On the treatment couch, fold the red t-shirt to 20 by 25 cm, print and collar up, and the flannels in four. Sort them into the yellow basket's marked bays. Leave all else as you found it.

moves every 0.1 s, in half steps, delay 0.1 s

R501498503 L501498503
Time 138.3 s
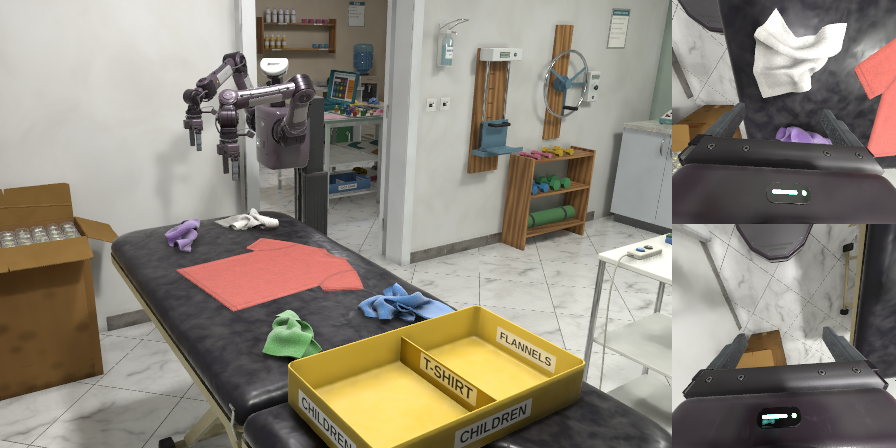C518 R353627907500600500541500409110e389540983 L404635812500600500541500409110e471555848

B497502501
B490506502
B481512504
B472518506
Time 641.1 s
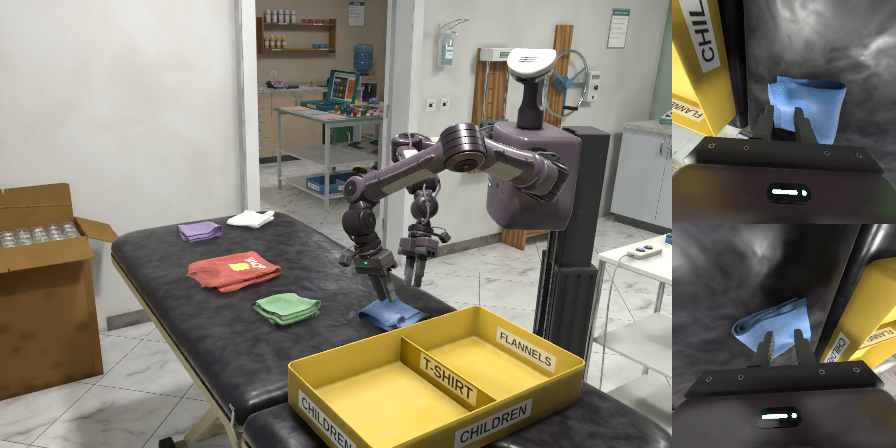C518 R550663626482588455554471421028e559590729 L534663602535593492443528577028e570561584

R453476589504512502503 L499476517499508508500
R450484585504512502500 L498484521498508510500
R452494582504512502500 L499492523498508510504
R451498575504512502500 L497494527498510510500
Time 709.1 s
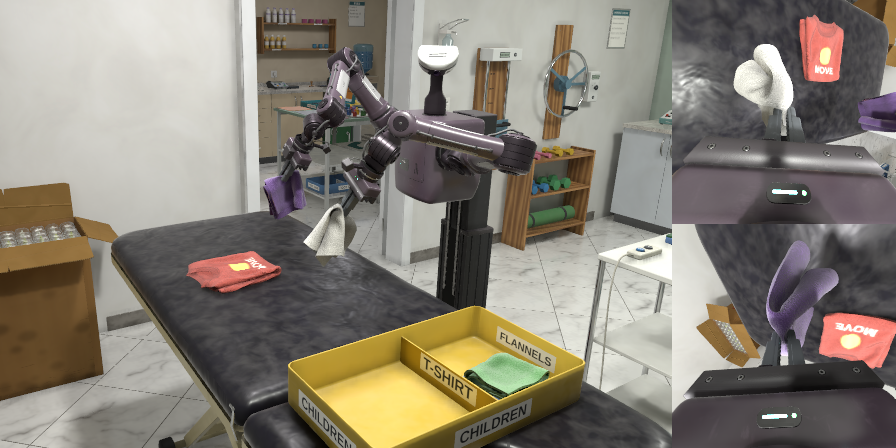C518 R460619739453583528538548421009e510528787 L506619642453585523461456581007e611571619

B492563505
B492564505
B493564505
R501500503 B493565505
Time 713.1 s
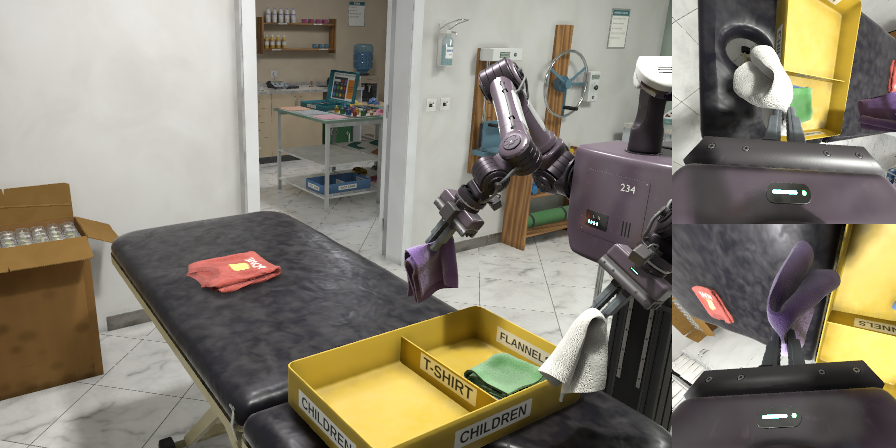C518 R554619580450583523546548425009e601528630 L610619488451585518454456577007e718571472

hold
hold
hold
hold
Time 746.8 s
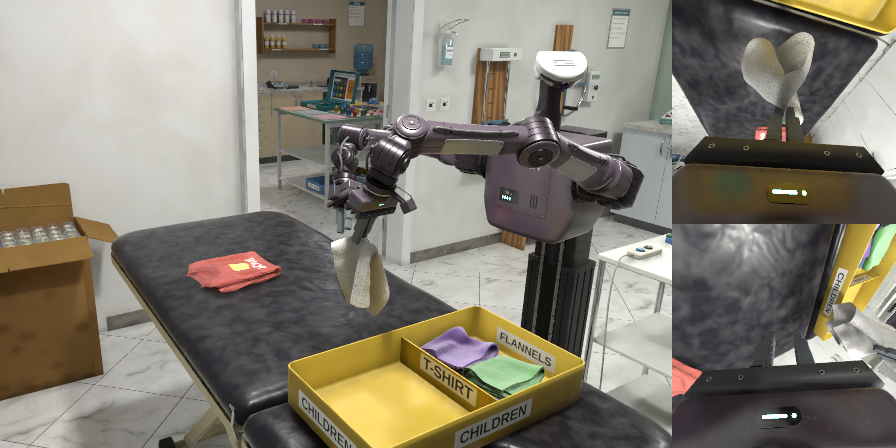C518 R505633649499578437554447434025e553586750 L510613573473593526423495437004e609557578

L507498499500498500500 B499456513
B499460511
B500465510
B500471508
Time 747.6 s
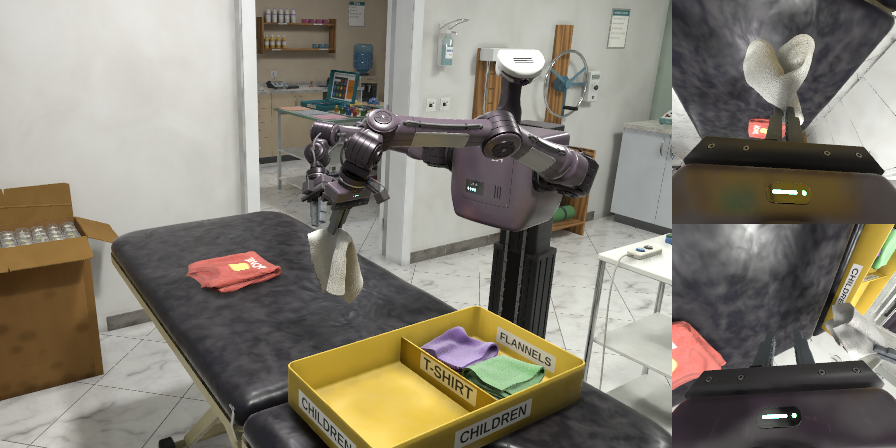C518 R488633663502577437557447437025e529586768 L497613587472593524426495432004e595556600

hold
hold
L506500502
hold
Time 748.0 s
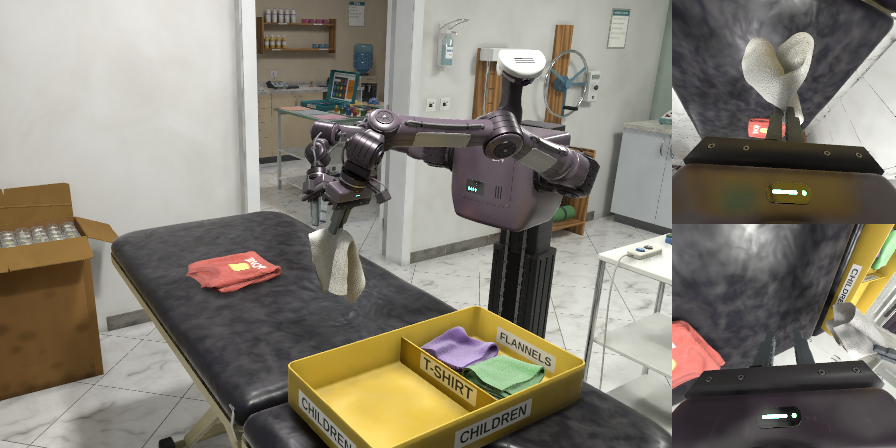C518 R489632662502578437557447437025e529586769 L498613587472593524427495432004e595556600

hold
hold
hold
hold
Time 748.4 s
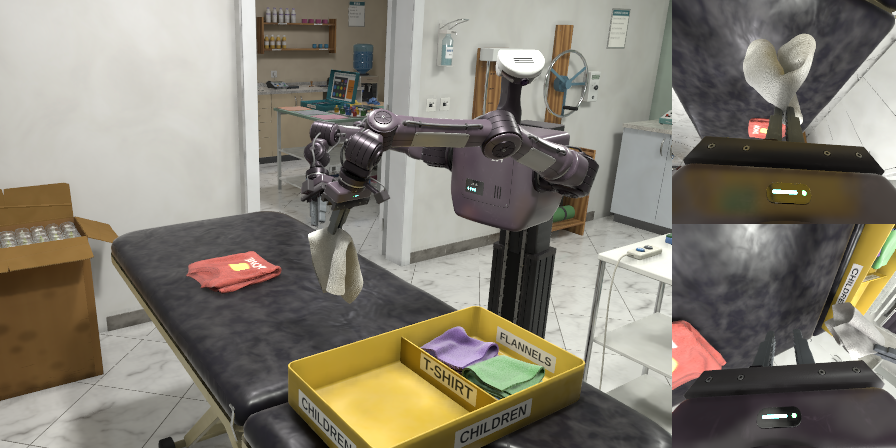C518 R488633663502577437557447437025e529586769 L498613587472593524427495432004e595557600

hold
hold
hold
hold
hold
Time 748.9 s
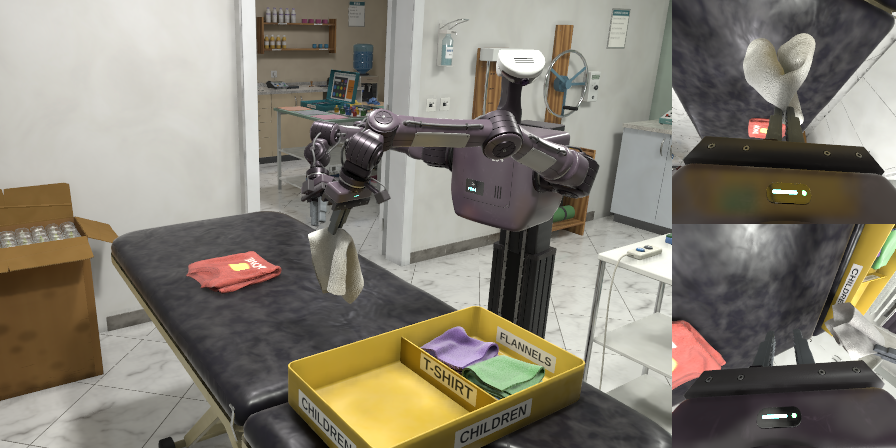C518 R488633663502578437557447437025e529586769 L498613587472593524427495432004e595556600

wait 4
L499514502499506502500
L493532501498512504500
L491548505496514505500
L495554507494514508500
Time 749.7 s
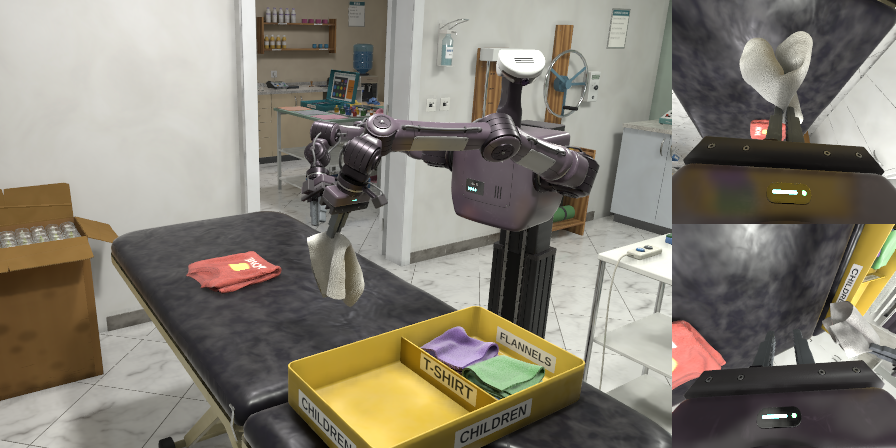C518 R488632663502578437557447437025e529586769 L497617588472593525423494436004e594559600

L510552513493510510500
L523544517493504510500
L539538526491500511500
L550536530491500511500
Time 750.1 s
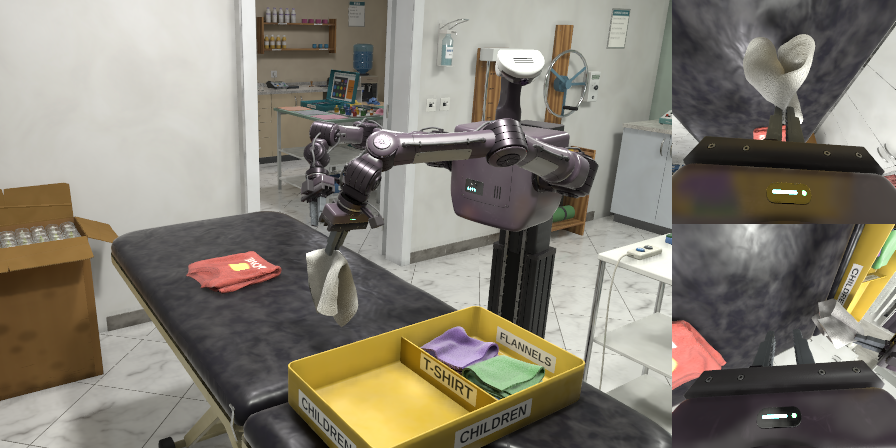C518 R488633663502578437557447437025e529586769 L497628590468592523420486442004e598560592

L551534533493500512500
L550536535493500512500
L547538533490502513500e539504465
L542538529490502513500
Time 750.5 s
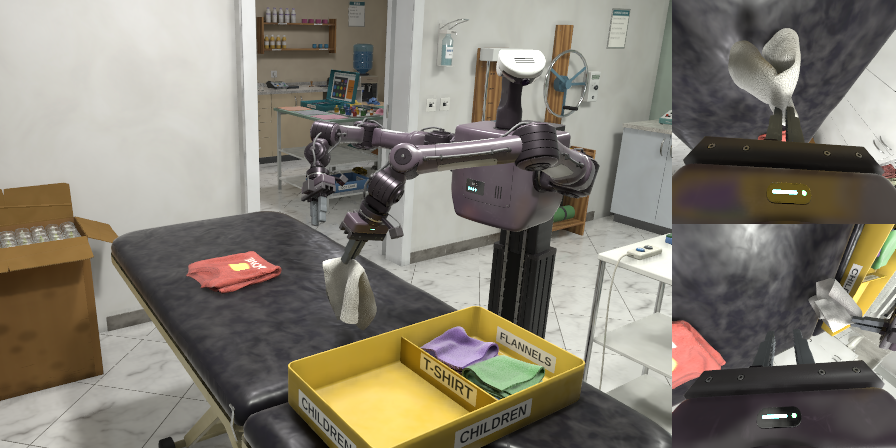C518 R488632663502577437557447437025e529586769 L507636597460590516422475443004e611560578

L541536526490500513500
L541538526492500514500
L541540526492500514500
L541538526491500511500
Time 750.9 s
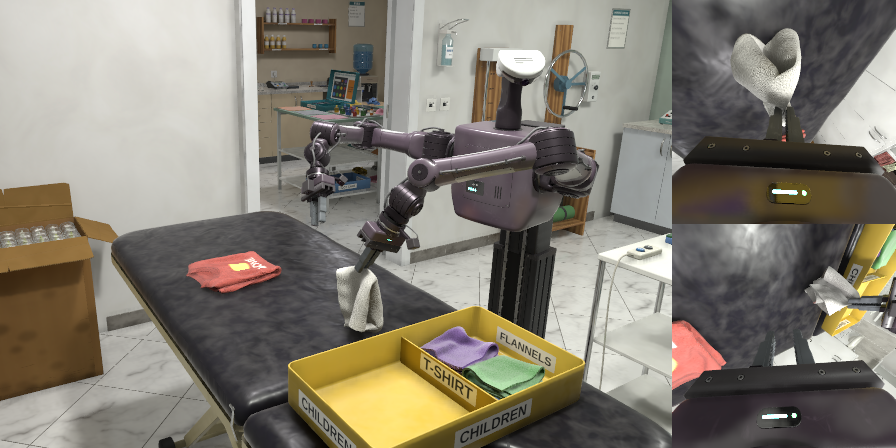C518 R488633663502577437557447437025e529586769 L516645603451586510425463445004e618561572

L541538526492500509500
L540540528493500510500e503514493
L540542528494500508500e501514494
L541540526494500508500e498518495
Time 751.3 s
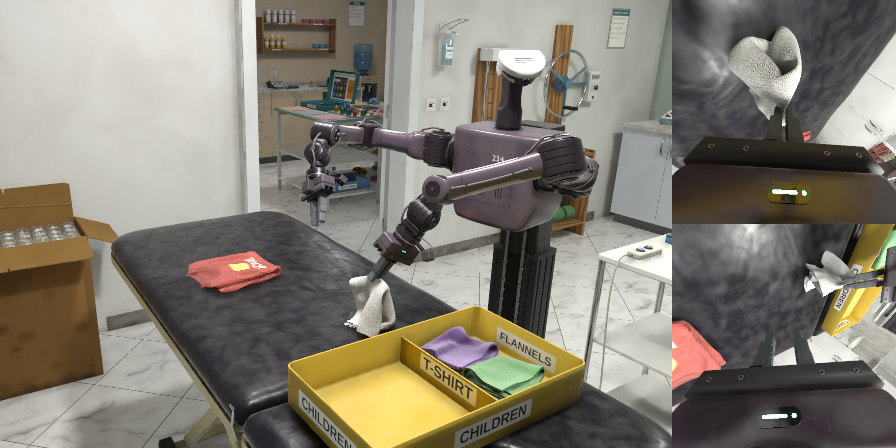C518 R488632663502578437557447437025e529586769 L524654609444583505428454448004e621564569

L541542526495500507500e499522493
L541542526495500507500e495522496
L543540527e495522496
L544538530e492520499
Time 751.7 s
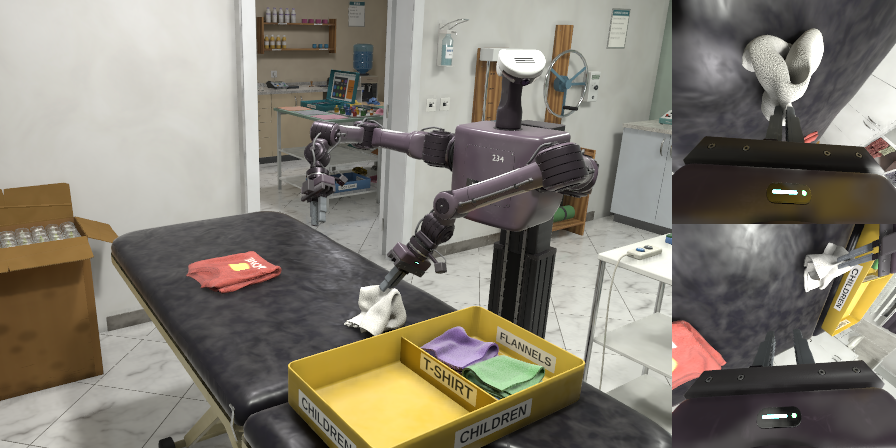C518 R488633663502578437557447437025e529586769 L533664615440580502431449450004e620569568

L544536530
L545536532501502498500
L544532530503500497500
L539526526503500497500
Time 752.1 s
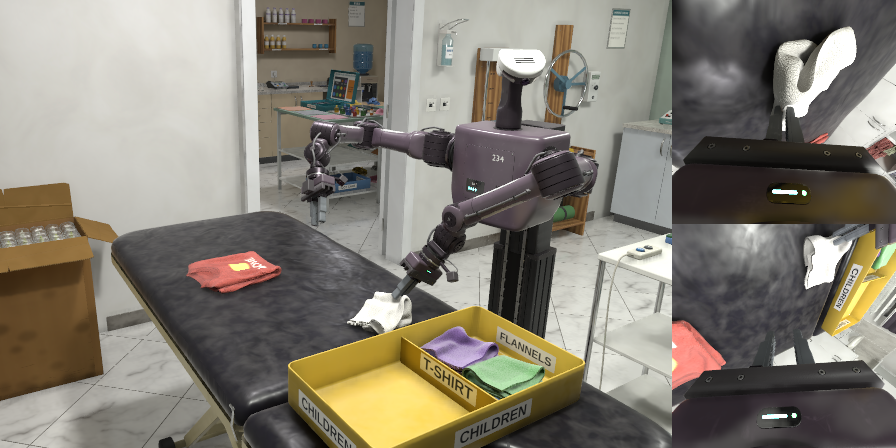C518 R488633663502578437557447437025e529586769 L542672622440580502430449450004e619573567

L533522521503500497500
L524516515502500496500e495506502
L516508509e491500505
hold
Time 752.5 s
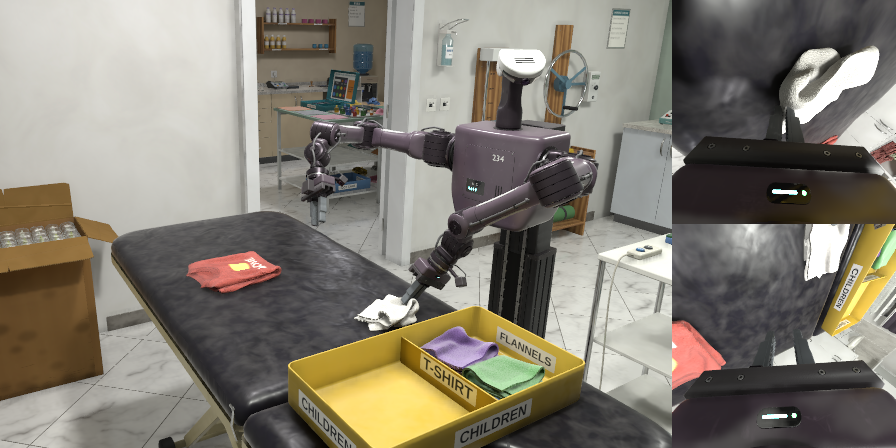C518 R488632663502578437557447437025e529586769 L549677627442581504429452449004e618577567

hold
hold
L502498501500500500521
hold
hold
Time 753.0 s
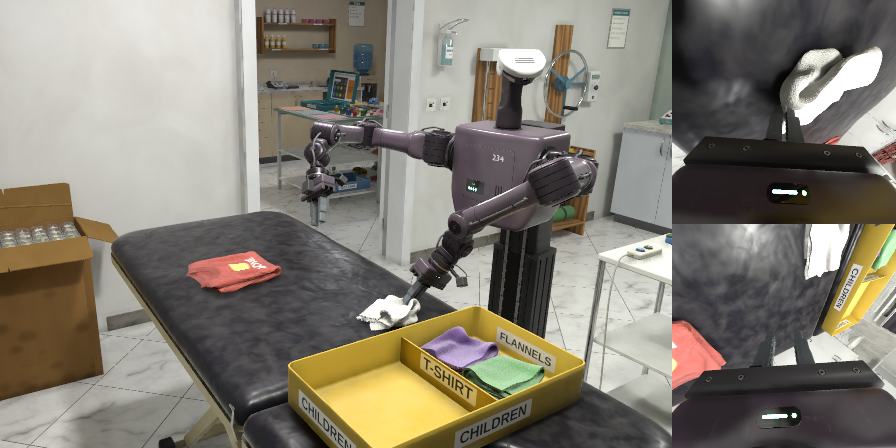C518 R488633663502578437557447437025e529586769 L549678627442582504429452449004e617577568

hold
hold
hold
hold
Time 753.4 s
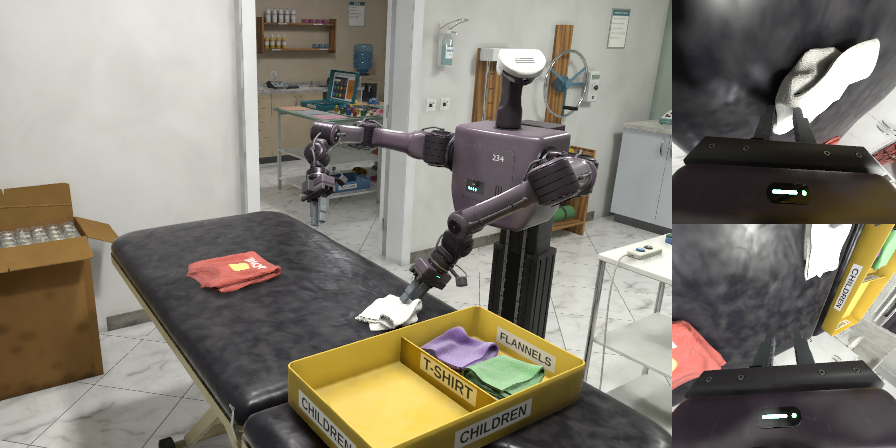C518 R488633663502578437557447437025e529586769 L549677627443582504429452449025e617577568

hold
hold
L515482500
L527460498502500501503
L522438494503502497500
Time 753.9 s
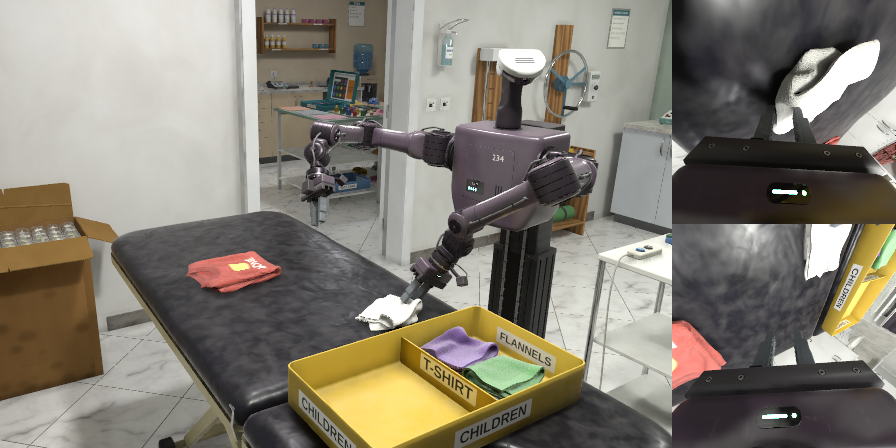C518 R488633663502578437557447437025e529586769 L550676627443582504429452449025e618576567

L507426488504504491507e534444497
L488434482509506480500e524444506
L471448477512506472507
L458466471513508471500
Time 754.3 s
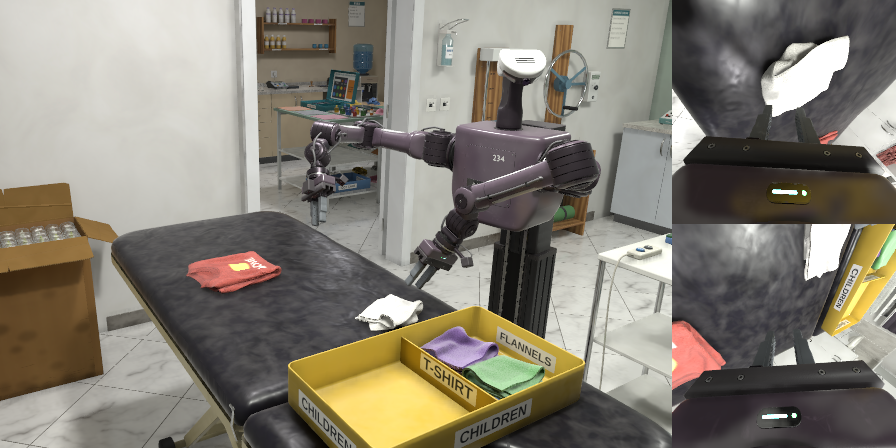C518 R489632663502578437557447437025e529586769 L551662625449586509424460449032e626565566

L451482466512508472500
L446490464511506474500
L440492463510506476500
L435494463509506478500e438502539
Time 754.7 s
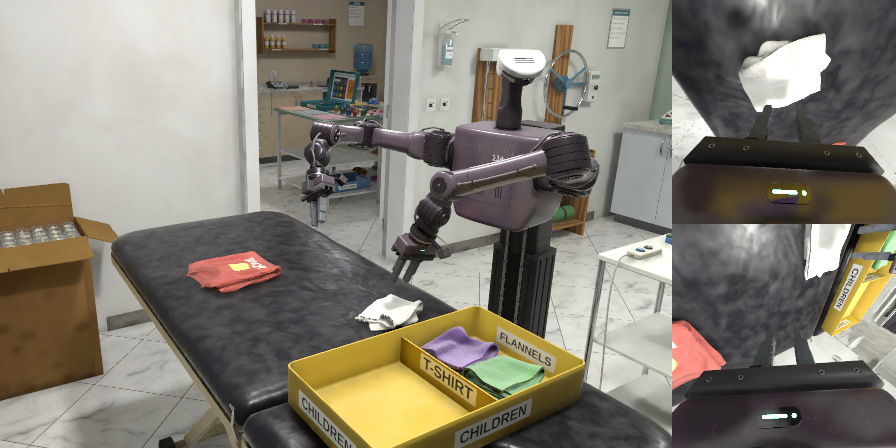C518 R488633663502578437557447437025e529586769 L540657618469593519415482451034e622563569

L437496464508506482500
L446496468506504487500
L458498476504502491500
L480498487
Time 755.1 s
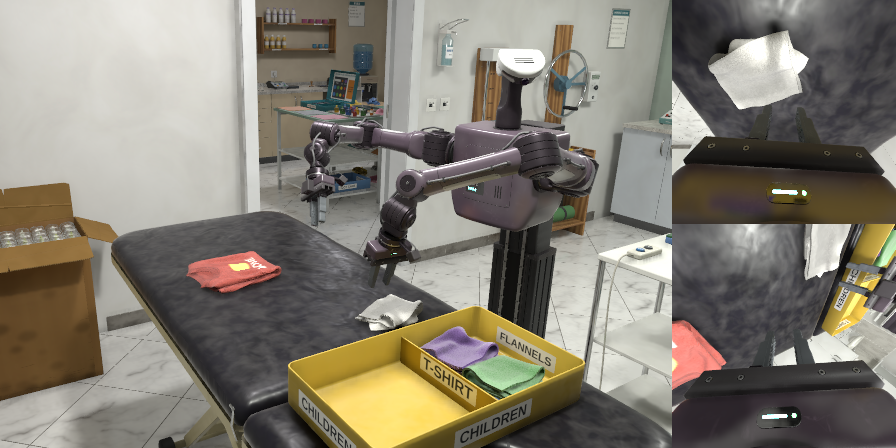C518 R488633663502578437557447437025e529586769 L526656610484595526411498454034e609564577

L495498496
hold
hold
R508502492501492503500 L505498498
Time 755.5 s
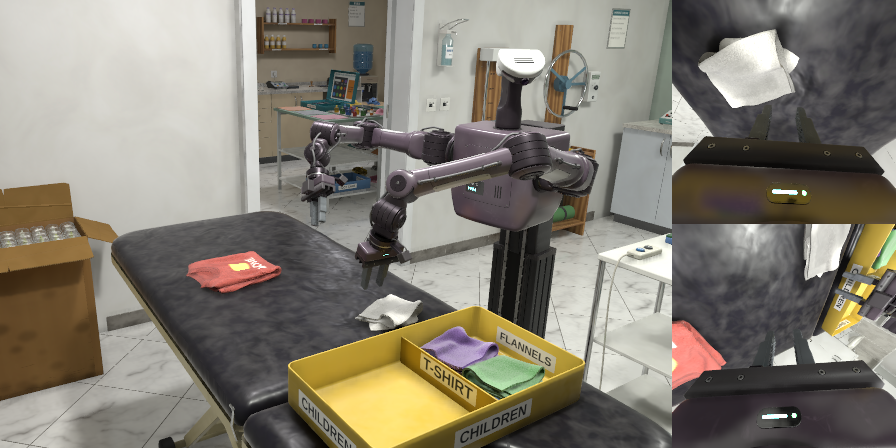C518 R488632663502578437557447437025e529586769 L523656608486595527411500454034e606565580

R512506483501484507500 L506498496498498499500
R516508474501476509500 L509500495498496499500
R520510469502468512503 L511500496498496499500
R522512468503466514500 L511500494499494497500
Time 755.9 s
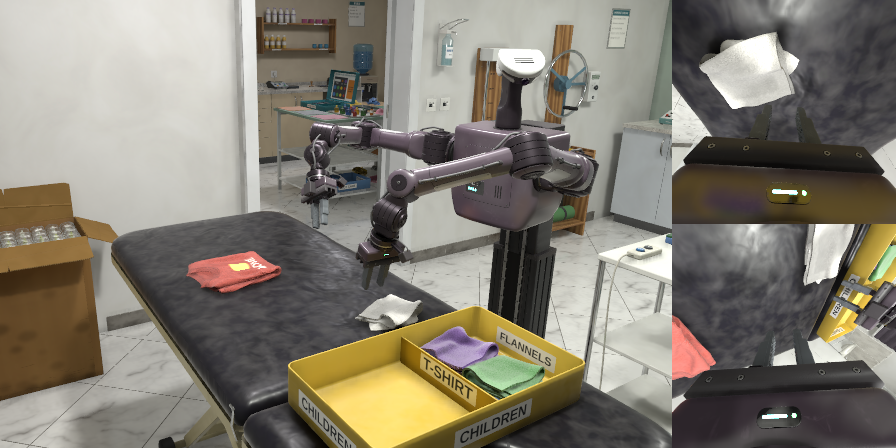C518 R490634660506578438566450444025e526586766 L524656608486596526412500453034e606564580

R523514466501466513500 L509500493497494497500
R522516468502466512500 L511502494496494498500
R522516468503468512500 L511502494498494499500
R525516467503468514500 L512502492498494499500
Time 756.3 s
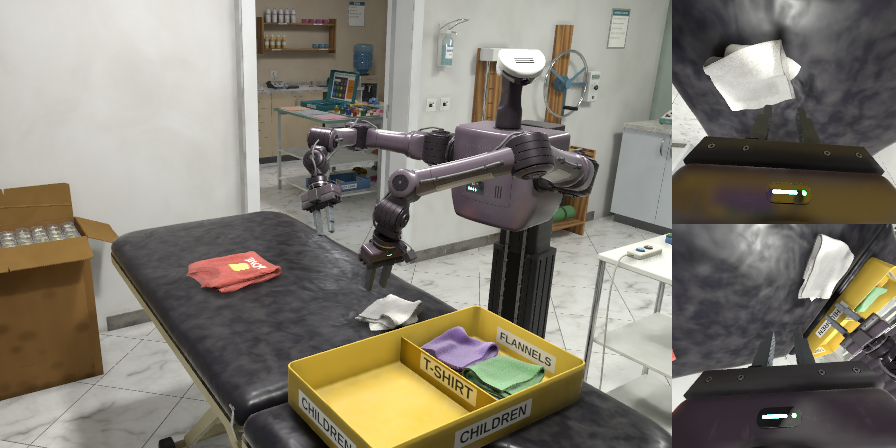C518 R494637652515580442583458463029e521585759 L525657606487596523414500449034e607564579

R525518467501466513500 L515502491496494498500
R523518466501466513500 L514502493496494498500
R523520466501468513500 L512504492497494497500
R523520466503468512500 L514504493497492497500
